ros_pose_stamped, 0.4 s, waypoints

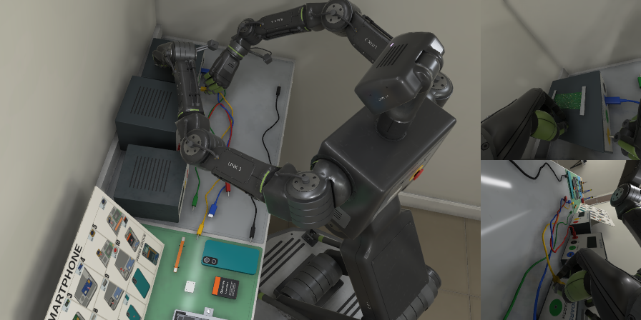R 594 -19 44, 47 38 -80, -61 79 2, 1, tips 15 35 124, 16 57 125, 7 45 63, -10 43 56, -22 42 51. L 686 44 97, 5 -3 -100, -95 30 -6, 0, tips 15 -37 124, 16 -56 125, 7 -44 74, -10 -40 66, -21 -39 60. Base. Camera -184 754 1345, 33 -43 -84, -70 -71 8
right_pose: {position: {x: 0.5936, y: -0.0191, z: 0.0439}, orientation: {x: -0.303, y: 0.898, z: 0.114, w: 0.298}}
right_gripper: {position: 0.0008}
right_thumb: {thumb_x: 0.0148, thumb_y: 0.0351, thumb_z: 0.1243}
right_index: {index_x: 0.0160, index_y: 0.0570, index_z: 0.1250}
right_middle: {middle_x: 0.0067, middle_y: 0.0448, middle_z: 0.0629}
right_ring: {ring_x: -0.0103, ring_y: 0.0430, ring_z: 0.0565}
right_little: {little_x: -0.0220, little_y: 0.0418, little_z: 0.0512}
left_pose: {position: {x: 0.6861, y: 0.0442, z: 0.0971}, orientation: {x: -0.589, y: 0.808, z: -0.028, w: 0.012}}
left_gripper: {position: 0.0000}
left_thumb: {thumb_x: 0.0151, thumb_y: -0.0374, thumb_z: 0.1242}
left_index: {index_x: 0.0163, index_y: -0.0561, index_z: 0.1250}
left_middle: {middle_x: 0.0066, middle_y: -0.0439, middle_z: 0.0738}
left_ring: {ring_x: -0.0096, ring_y: -0.0399, ring_z: 0.0657}
left_little: {little_x: -0.0213, little_y: -0.0394, little_z: 0.0595}
base: {forward: 0.0000, left: 0.0000, turn_left: 0.000}

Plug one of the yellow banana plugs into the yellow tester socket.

right_pose: {position: {x: 0.6011, y: -0.0140, z: 0.0433}, orientation: {x: -0.302, y: 0.899, z: 0.114, w: 0.297}}
right_gripper: {position: 0.0000}
right_thumb: {thumb_x: 0.0159, thumb_y: 0.0502, thumb_z: 0.1197}
right_index: {index_x: 0.0189, index_y: 0.0420, index_z: 0.1196}
right_middle: {middle_x: 0.0066, middle_y: 0.0448, middle_z: 0.0628}
right_ring: {ring_x: -0.0107, ring_y: 0.0425, ring_z: 0.0562}
right_little: {little_x: -0.0215, little_y: 0.0415, little_z: 0.0518}
left_pose: {position: {x: 0.6852, y: 0.0441, z: 0.0770}, orientation: {x: -0.591, y: 0.807, z: -0.025, w: 0.011}}
left_thumb: {thumb_x: 0.0196, thumb_y: -0.0398, thumb_z: 0.1235}
left_index: {index_x: 0.0165, index_y: -0.0568, index_z: 0.1258}
left_middle: {middle_x: 0.0066, middle_y: -0.0440, middle_z: 0.0737}
left_ring: {ring_x: -0.0096, ring_y: -0.0398, ring_z: 0.0657}
left_little: {little_x: -0.0211, little_y: -0.0394, little_z: 0.0590}
base: {forward: 0.0003, left: 0.0001, turn_left: 0.000}
